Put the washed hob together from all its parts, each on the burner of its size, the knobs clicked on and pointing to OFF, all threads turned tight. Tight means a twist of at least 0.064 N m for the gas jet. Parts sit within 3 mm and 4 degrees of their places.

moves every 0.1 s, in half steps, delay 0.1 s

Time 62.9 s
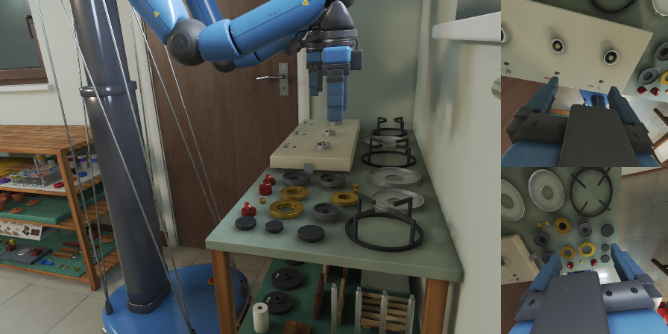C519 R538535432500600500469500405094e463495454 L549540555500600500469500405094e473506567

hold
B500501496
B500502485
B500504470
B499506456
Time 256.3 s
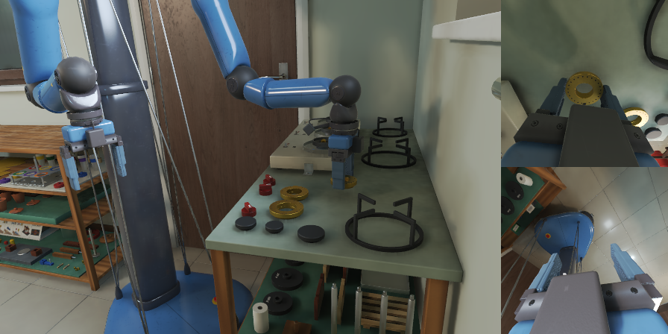C519 R405565439500600500427500432094e354518499 L551584469500600499448499414064e487525520

L517468597
L518468596
L519468597
L519468597
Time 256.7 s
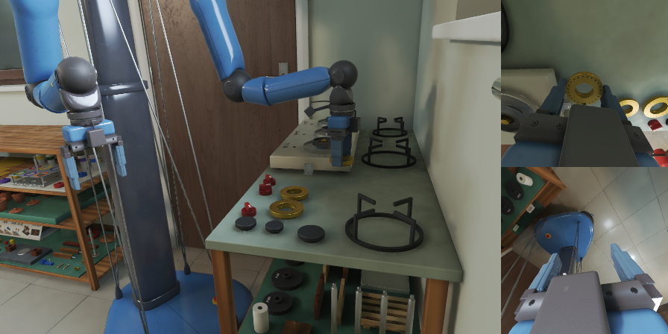C519 R405565439500600500427500432094e354518499 L554578488500600499448499414064e484527526

L518468599
L518468599
L519468597
L519470597
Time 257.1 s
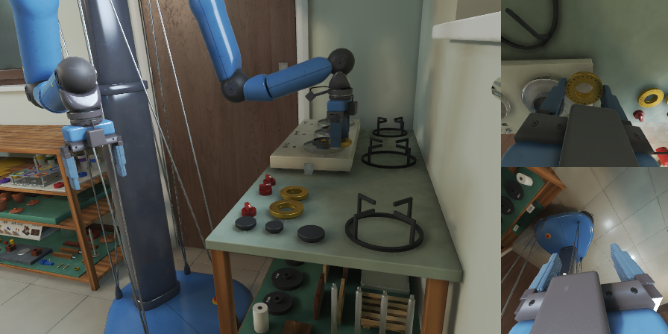C519 R405565439500600500427500432094e354518499 L558571510500600499448499414064e483528532

L521472599
L519476600
L520480602
L521484603
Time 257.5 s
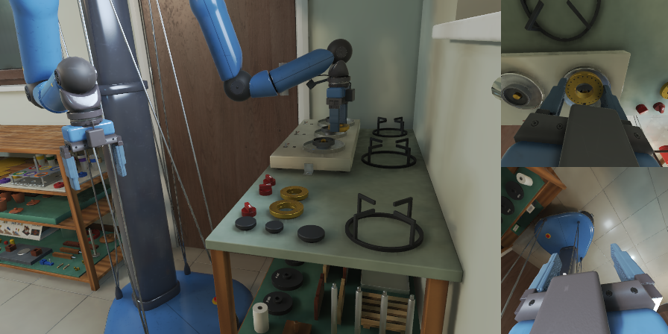C519 R405565439500600500427500432094e354518499 L563565535500600499448499414064e486527538

L520490602
L519494597
L517498591
L516500580
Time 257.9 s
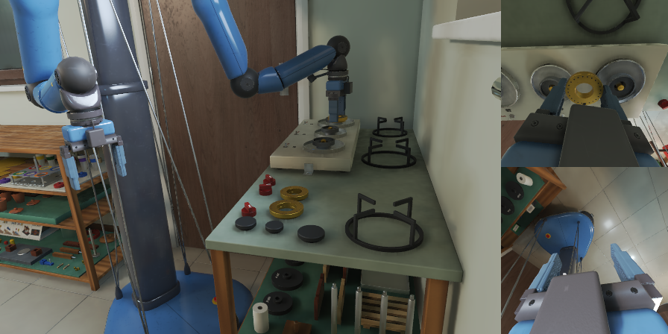C519 R405565439500600500427500432094e354518499 L567563557500600499448499414064e492525544

L512502563
L509506546
L506510528
L503510515
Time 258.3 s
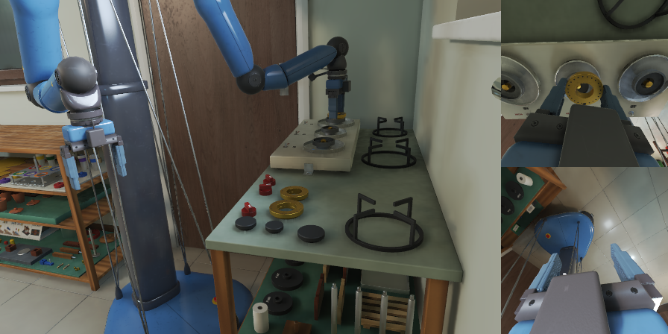C519 R405565439500600500427500432094e354518499 L569565569500600499448499414064e494524547

L500510507
hold
hold
hold
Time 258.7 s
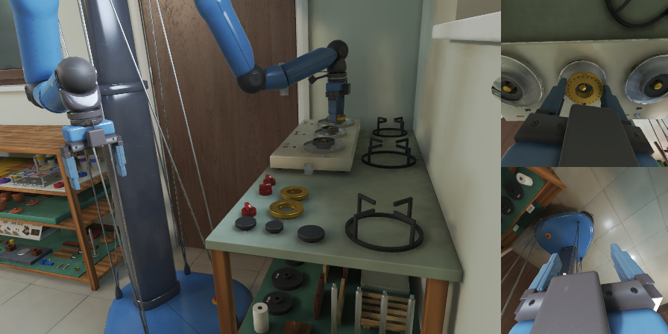C519 R405565439500600500427500432094e354518499 L569567571500600500448500414064e495524548

L492504503
L486510508
L479516513
L478518514
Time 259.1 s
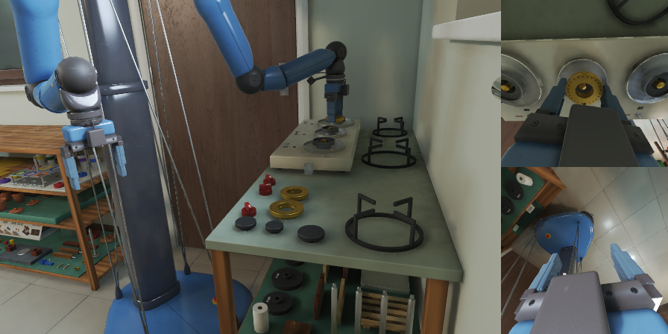C519 R405565439500600500427500432094e354518499 L567568572500600500448500414064e492524548

L483516510
L492512506
L497510502
L497510500
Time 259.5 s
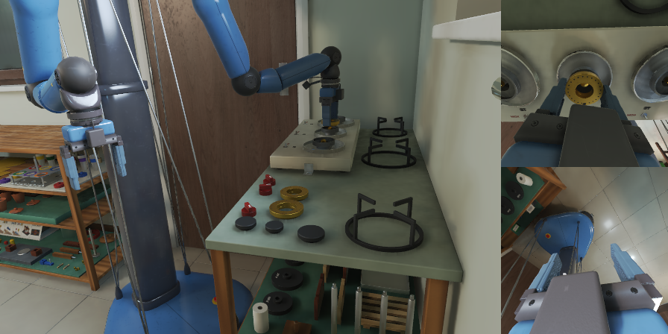C519 R405565439500600500427500432094e354518499 L564572574500600500448500414064e490525548

L499510498
L500510500
hold
hold
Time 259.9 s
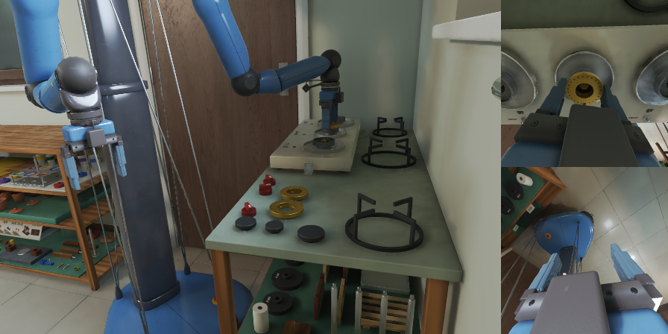C519 R405565439500600500427500432094e354518499 L564575574500600500448500414064e490525548

hold
L499502498
L499506498500500500510
L500504500
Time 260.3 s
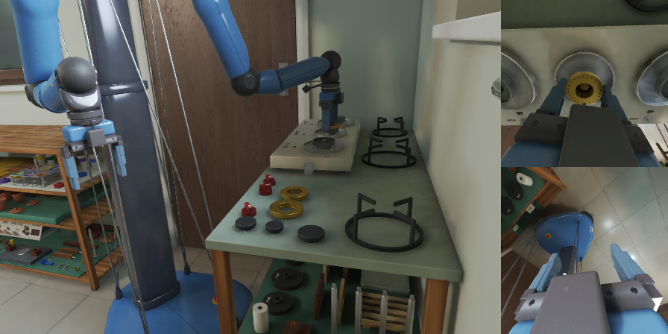C519 R405565439500600500427500432094e354518499 L564575574500600500448500414064e490525548

hold
hold
hold
hold
L498488497
